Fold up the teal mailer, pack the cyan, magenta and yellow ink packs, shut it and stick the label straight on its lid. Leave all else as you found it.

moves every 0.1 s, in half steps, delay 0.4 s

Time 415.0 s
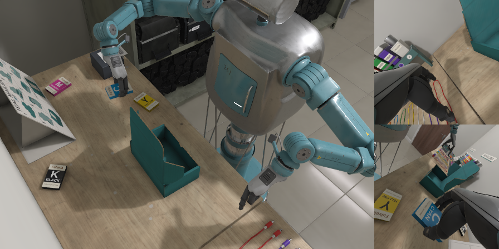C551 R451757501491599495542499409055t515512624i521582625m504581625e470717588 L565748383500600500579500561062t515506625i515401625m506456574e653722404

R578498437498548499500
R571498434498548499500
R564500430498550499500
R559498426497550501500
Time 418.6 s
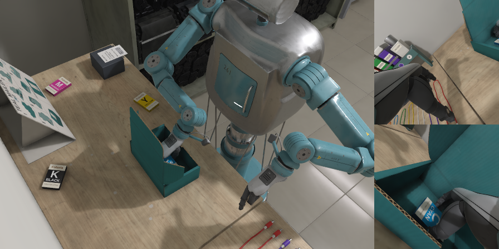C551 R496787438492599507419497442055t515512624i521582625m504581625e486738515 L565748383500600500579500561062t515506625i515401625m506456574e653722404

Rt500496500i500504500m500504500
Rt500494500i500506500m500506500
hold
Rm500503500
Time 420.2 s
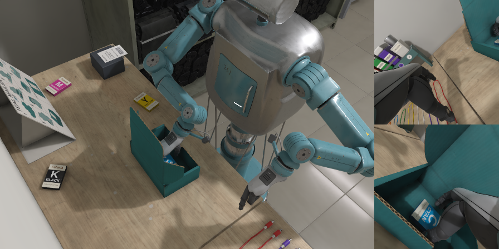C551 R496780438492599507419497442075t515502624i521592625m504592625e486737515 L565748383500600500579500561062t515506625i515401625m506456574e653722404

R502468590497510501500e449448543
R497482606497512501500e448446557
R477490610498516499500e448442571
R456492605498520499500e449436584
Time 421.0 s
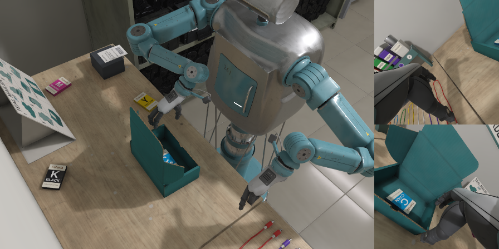C551 R494757466492600504412495452078t515500624i521593625m504594625e469715526 L565748383500600500579500561062t515506625i515401625m506456574e653722404

R396500555496526499500e495494598
R391500548497526501500e501496585
R389500544497526501500e505498571
R390500542496526499500e508500560
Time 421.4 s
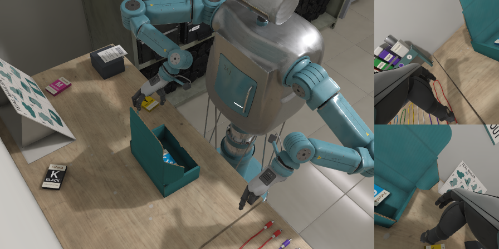C551 R477757483494600502406495467078t515500624i521593625m504594625e461703547 L565748383500600500579500561062t515506625i515401625m506456574e653723404

R391500540496526499500e508506553
R390500539494526501500
R388502541496526502500
R390500542496528502500
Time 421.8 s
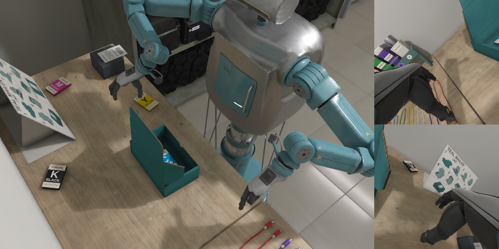C551 R454757493494600500401494486078t515500624i521593625m504594625e461702565 L565748383500600500579500561062t515506625i515401625m506456574e654722404

R392498546494528501500
R394500547496528499500e501496506
R396504551496530499500e500496500
R398510552496530502500e498502492
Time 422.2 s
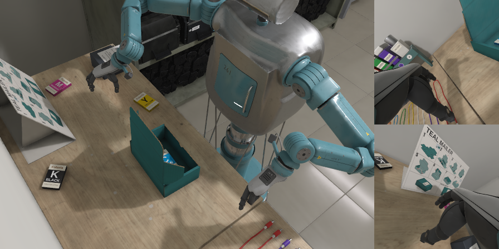C551 R431757502494600498400495505078t515500624i521593625m504594625e463703574 L565748383500600500579500561062t515506625i515401625m506456574e654723404

R403524555496530502500
R409540557496530502500
R412550559496532502500
R417550560496532502500
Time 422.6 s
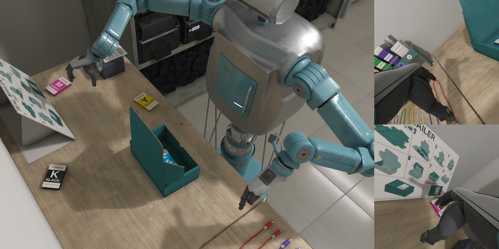C551 R409757512495600496404496527078t515500624i521593625m504594625e463703576 L565748383500600500579500561062t515506625i515401625m506456574e654723404

R418550561496532502500
R424548560496530502500
R453532538497520501500
R484514513
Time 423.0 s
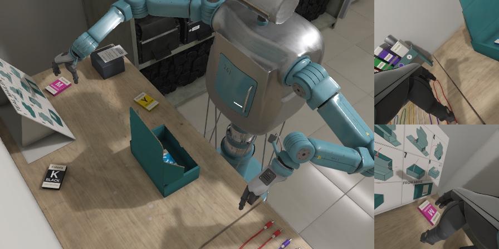C551 R389766525493600494412497548078t515500624i521593625m504594625e462706572 L565748383500600500579500561062t515506625i515401625m506456574e654722404

hold
hold
hold
hold
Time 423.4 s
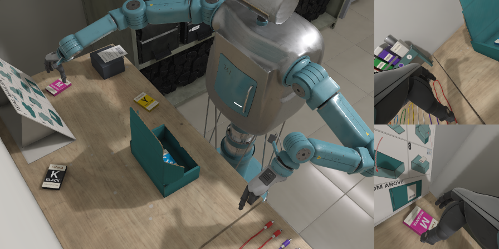C551 R376773535492599493422498562078t515500624i521593625m504594625e462712561 L565748383500600500579500561062t515506625i515401625m506456574e654722404

R497520498
R493540496500498500500
R494550494500496500500
R496546495
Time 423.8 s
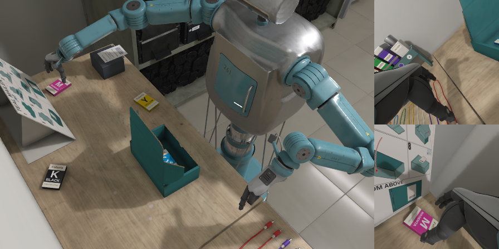C551 R376773535492599493422498562078t515500624i521593625m504594625e462712560 L565748383500600500579500561062t515506625i515401625m506456574e654722404

R498542499
R500536500
R500522500
hold
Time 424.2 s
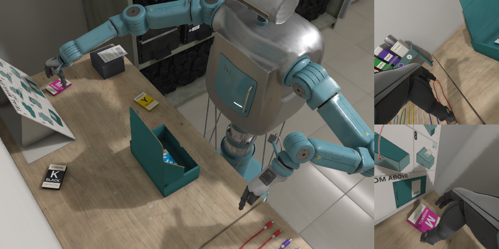C551 R375781534492599493421498561078t515500624i521593625m504594625e462716556 L565748383500600500579500561062t515506625i515401625m506456574e654722404

hold
hold
Rt500506500i500495500m500494500
Rt500511500i500489500m500489500
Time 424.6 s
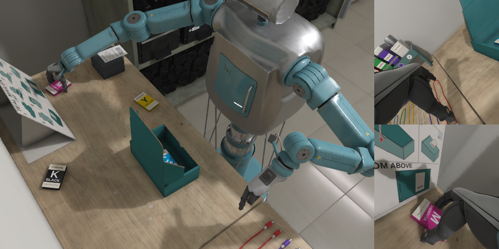C551 R375787534492599493421498561078t515500624i521593625m504594625e463720551 L565748383500600500579500561062t515506625i515401625m506456574e654722404

Rt500512500i500488500m500488500
Rt500511500i500488500m500488500
Rt500499500i499500500m500497500
Rt500503500i500499500m500501500
Rt500509499i500497499m500501499
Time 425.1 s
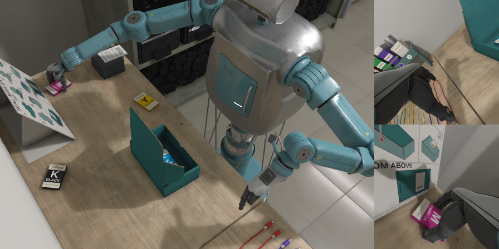C551 R375787534492599493421498561062t515508624i521585626m504586625e463720551 L565748383500600500579500561062t515506625i515401625m506456574e654722404

Rt500512499i500494499m500499499
Rt501510499m500497499
Rt501510500i500491500m500494500
hold
Rm500495500
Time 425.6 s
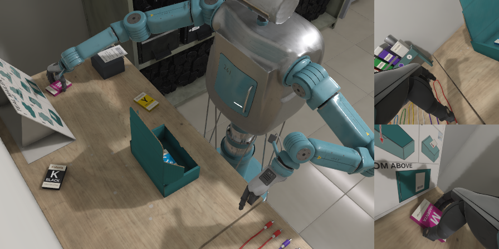C551 R375787534492599493421498561057t515510624i521582625m504583625e463720551 L565748383500600500579500561062t515506625i515401625m506456574e654722404

Rt501512499i499493499m500497499
R500492500
R500452500e491466532
R500410500
R507392497500498500500
R516400487500496500500
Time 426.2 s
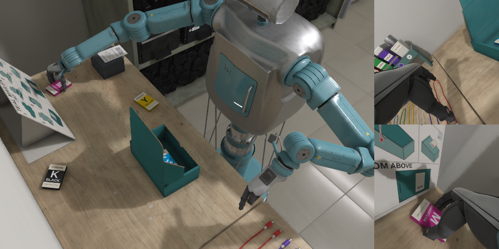C551 R375787534492599493421498561055t515511625i521581626m504581625e463720551 L565748383500600500579500561062t515506625i515401625m506456574e654722404

R534420475500492500500
R553442463500486500500
R573462452500482500500e503476545
R587478442499480497500e506482538
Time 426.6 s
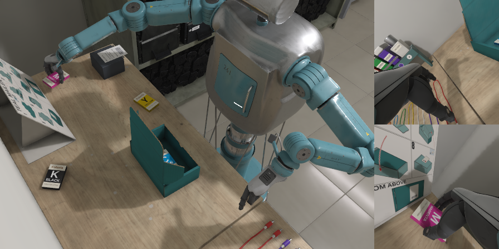C551 R376772533492599493420497560055t515511625i521581625m504582625e461711560 L565748383500600500579500561062t515506625i515401625m506456574e653723404

R598488440499480497500e507490533
R601494442499478497500e505496525
R605498447501478498500e503498517
R607498449500478500500e504498515
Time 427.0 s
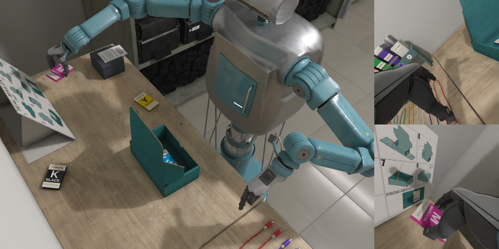C551 R386759526491599493415496553055t515511625i521581625m504582625e462704570 L565748383500600500579500561062t515506625i515401625m506456574e653722404

R608502450498480499500e501500506
R609502452499480497500
R610504454501478498500t500511499i500493500
R610502454499478497500
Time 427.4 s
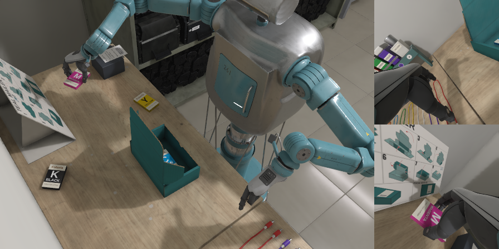C551 R407757514493599492408497540055t515511625i521581625m504582625e463703576 L565748383500600500579500561062t515506625i515401625m506456574e653723404

R612502455499478497500
R610502454501478498500e491498463
R609502452501478498500
R609500452501478498500
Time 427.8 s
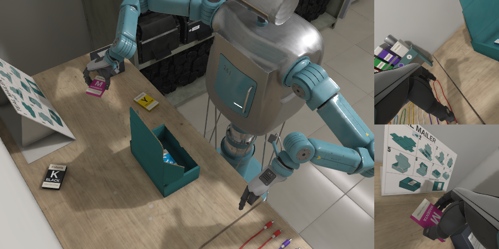C551 R430757505494599491403496525055t515511625i521581625m504582625e463703576 L565748383500600500579500561062t515506625i515401625m506456574e653723404

R608502450499476497500
R603500446499474497500
R600500440500472500500e501490409
R598500433500472500500e507462396
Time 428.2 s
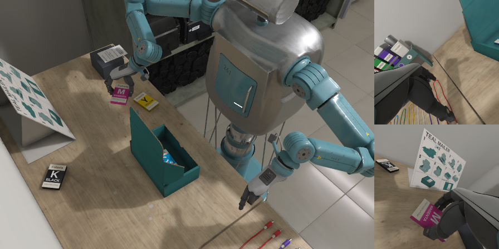C551 R453757495496599490401497510055t515511625i521581626m504582625e461704568 L565748383500600500579500561062t515506625i515401625m506456574e653722404

R589500425500470500500e514456396
R580500416501468498500e520478405
R565504406501466498500e526494414
R552504397498464499500e528500425
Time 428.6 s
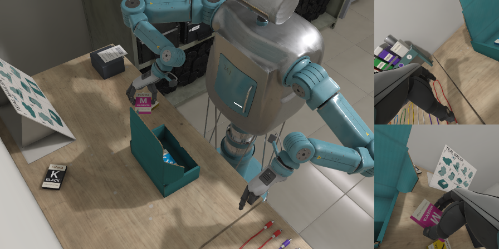C551 R475757484498599489400497491055t515511625i521581626m504582625e461705552 L565748383500600500579500561062t515506625i515401625m506456574e653723404

R531508393498466499500e526502440
R511512397498468499500e524518453
R500526411498474499500
R495540429498480499500
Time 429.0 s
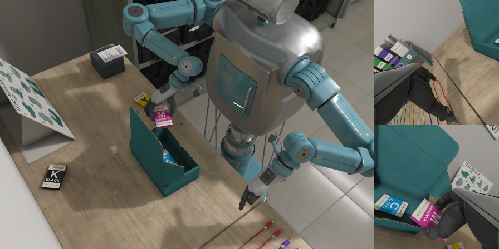C551 R492757467500599490405497469055t515511625i521581626m504582625e465699531 L565748383500600500579500561062t515506625i515401625m506456574e653722404

R493558452500486500500
R494572472499492502500
R495576489497496501500
R497570498
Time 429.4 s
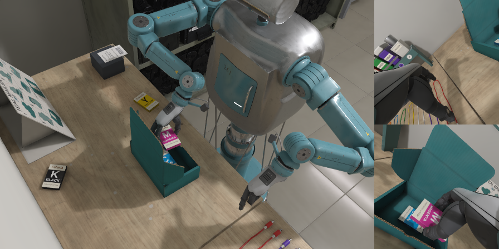C551 R497760446503599490414498448055t515511625i521581626m504582625e470702519 L565748383500600500579500561062t515506625i515401625m506456574e654722404

R497554501e506526499
R500538500
R500520500
hold
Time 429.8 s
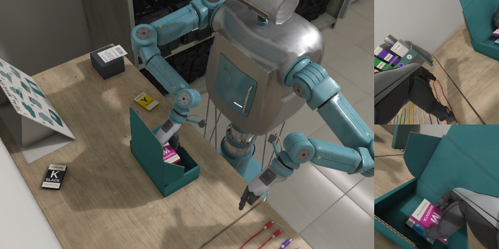C551 R496774439504599491418498442055t515511625i521581626m504582625e473711516 L565748383500600500579500561062t515506625i515401625m506456574e654722404

hold
hold
Rt500505500i500496500m500498500
Rt500499500i500499500m500499500
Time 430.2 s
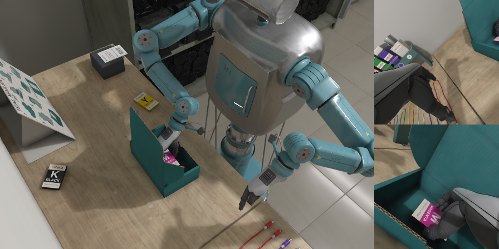C551 R496783439504599490418498442055t515511625i521581626m504582625e474715516 L565748383500600500579500561062t515506625i515401625m506456574e654722404

Ri500501500m500501500
Rt500499500i500502500m500502500
Rt500499500i500503500m500503500
Rt500498500i500503500m500503500
Rt500494500i500507500m500506500
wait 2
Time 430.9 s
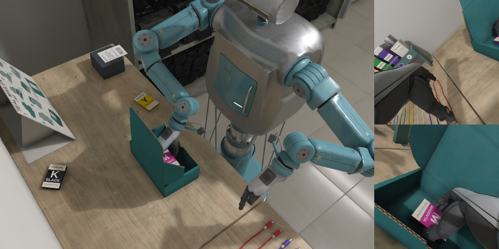C551 R496783439504599490418497442059t515509625i521583626m504583625e474715516 L565748383500600500579500561062t515506625i515401625m506456574e654722404

hold
hold
hold
hold
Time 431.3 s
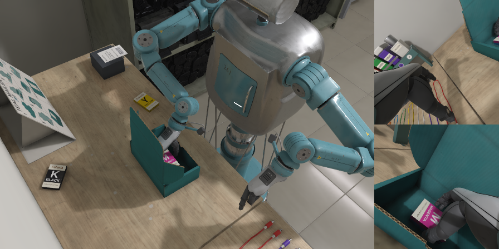C551 R496783439504599490418497442071t515504625i521590626m504589625e474715516 L565748383500600500579500561062t515506625i515401625m506456574e654722404

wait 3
R500454500t500497500i500503500m500504500
R501410503
R499398509500496500500e482438512
R498414518502488501500e480440523
R496434531502478501500
R493456546502468501500
R489474563502460501500
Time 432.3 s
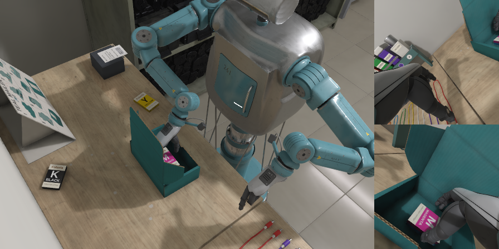C551 R496774439504599490418497442077t515501625i521593626m504593625e473711517 L565748383500600500579500561062t515506625i515401625m506456574e654722404

R488486576502456501500
R484492588502454501500
R479496596503454502500e478482627
R469498600503460502500e489482635
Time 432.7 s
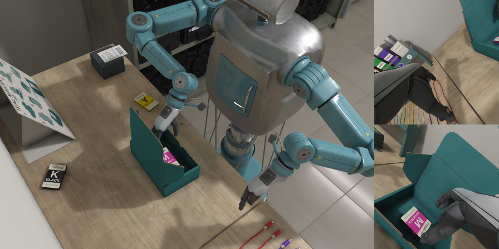C551 R495759445504599491428497431078t515500625i521593626m504593625e467701525 L565748383500600500579500561062t515506625i515401625m506456574e654722404

R459500600503468502500e503488636
R444500595502478504500e514492634
R431502589e524494622
R418500575502502504500
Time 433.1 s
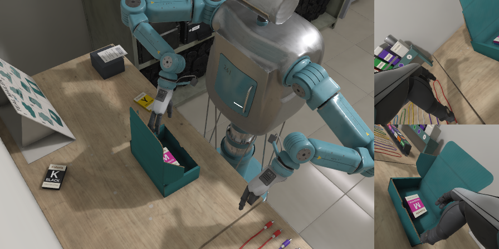C551 R492757463505600494454497411078t515500625i521593626m504593625e461698549 L565748383500600500579500561062t515506625i515401625m506456574e654723404

R411502565502512504500
R408510561503520502500
R409520557503526502500
R416538557502526504500
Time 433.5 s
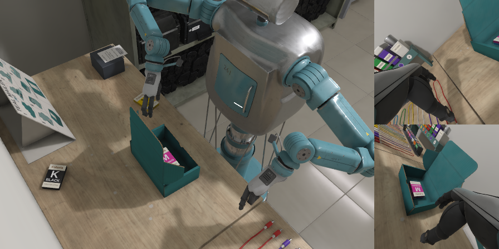C551 R481757483504600495470497405078t515500625i521593626m504593625e463696577 L565748383500600500579500561062t515506625i515401625m506456574e653723404

R425554558502526504500
R434562567502522504500
R444558566503518502500
R467536545502512501500
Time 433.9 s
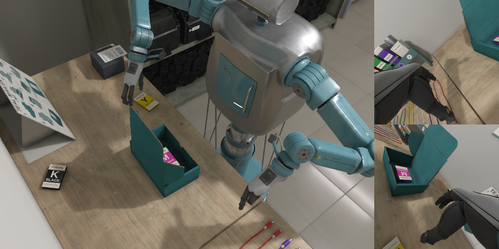C551 R462759496501600496458497409078t515500625i521593626m504593625e469698592 L565748383500600500579500561062t515506625i515401625m506456574e653723404

R489512517
R499500502
hold
hold
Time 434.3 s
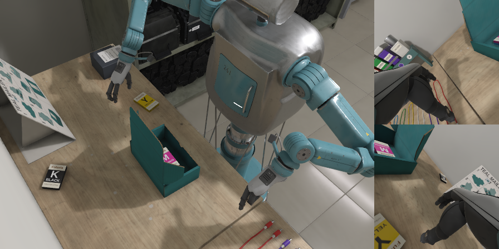C551 R448771510499600498444498417078t515500625i521593626m504593625e474702600 L565748383500600500579500561062t515506625i515401625m506456574e653723404

B498504498
B491514492
B483527484
B476538477
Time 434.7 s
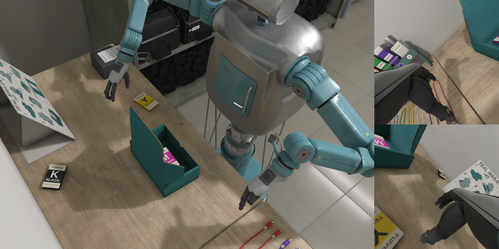C551 R446772512499600498442498418078t515500625i521593626m504593625e475702601 L565748383500600500579500561062t515506625i515401625m506456574e653723404

B474543474
B475541475
B480533480
B487520488
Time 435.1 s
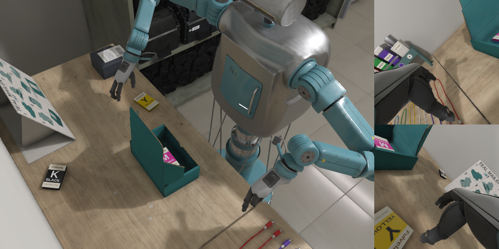C551 R454772513499600498440498420078t515500625i521593626m504593625e483702601 L569748380500600500581500559062t515506625i515401625m506456574e657722400

hold
hold
hold
hold
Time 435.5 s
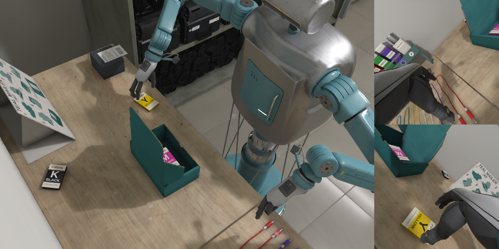C551 R473772515498600498434497425078t515500625i521593626m504593625e508702601 L578748374500600500585500553062t515506625i515401625m506456574e667723388

hold
hold
hold
hold
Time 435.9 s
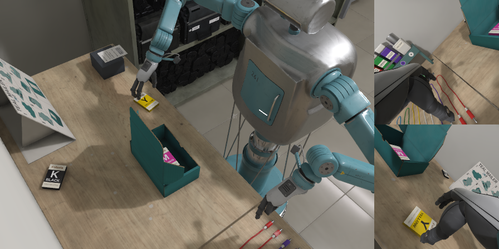C551 R473772515499600498434498425078t515500625i521593626m504593625e511702601 L577748375500600500585500553062t515506625i515401625m506456574e668723387

hold
R500524500
R499546502500498500500
R499556502
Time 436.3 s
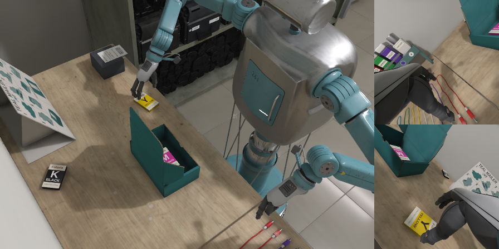C551 R473772515498600498434498425078t515500625i521593626m504593625e510702601 L578748374500600500585500553062t515506625i515401625m506456574e668723387

R500550500
R501546498
R500540500
R500526500
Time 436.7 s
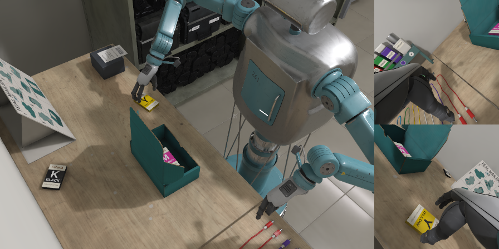C551 R473778515498600498435498424078t515500625i521593626m504593625e510704600 L578748374500600500585500553062t515506625i515401625m506456574e668723387

hold
hold
hold
Rt500504500i500496500m500494500
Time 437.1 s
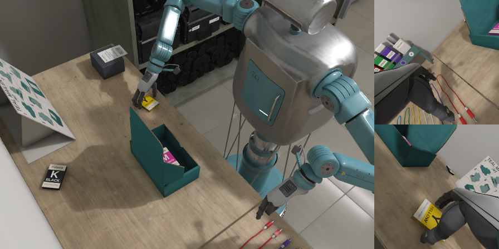C551 R473787515499600498435498424078t515500625i521593626m504593625e508707597 L578748374500600500585500553062t515506625i515401625m506456574e668723387

Rt500510500i500491500m500489500
Rt500511500i500490500m500488500
Rt500510500i500490500m500488500
Rt500510500i500490500m500495500
Rt500501500i500501500m501500500
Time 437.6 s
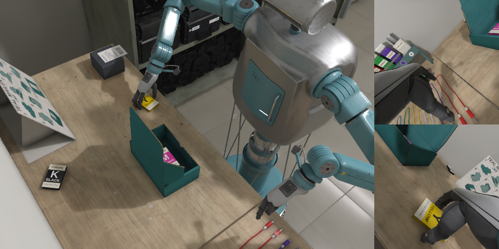C551 R473788515498600498435498424073t515502625i521591626m504590625e508707597 L578748374500600500585500553062t515506625i515401625m506456574e668723387

Rt500505499i500501499m501500499
Rt501509499i500498499m500498499
Ri500495499m500496499
Rt500510499i500492499m500493499
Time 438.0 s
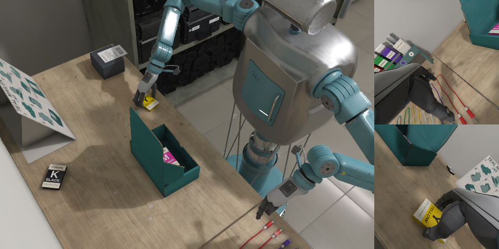C551 R473788515498600498435498424056t515510625i521581626m504581626e508707597 L578748374500600500585500553062t515506625i515401625m506456574e668723387

Ri500493500
Rt500511499
hold
R500492500
R500452500
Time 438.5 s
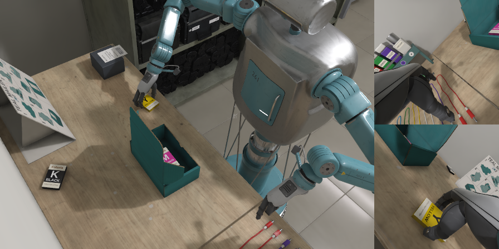C551 R473788515498600498435498424055t515511624i521581625m504582625e508707597 L578748374500600500585500553062t515506625i515401625m506456574e668723387

R500410500
R503392492
R508400481
R516418462500504500500e489476491
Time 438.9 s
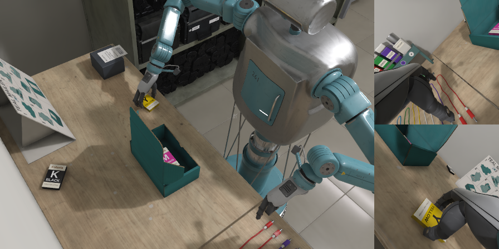C551 R473787515498600498435498424055t515511624i521581625m504581625e508707597 L578748374500600500585500553062t515506625i515401625m506456574e668723387

R522438445500506500500e474478471
R531458425500508500500e457480442
R539474409500508500500
R544486397500508500500
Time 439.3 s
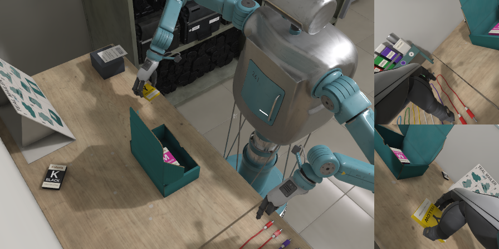C551 R474768513498600498435497424055t515511624i521581625m504581625e511702601 L578748374500600500585500553062t515506625i515401625m506456574e668723387

R545496393500508500500
R542500391500510500500e454494378
R539500391500510500500e466494371
R534498391500510500500e478498370
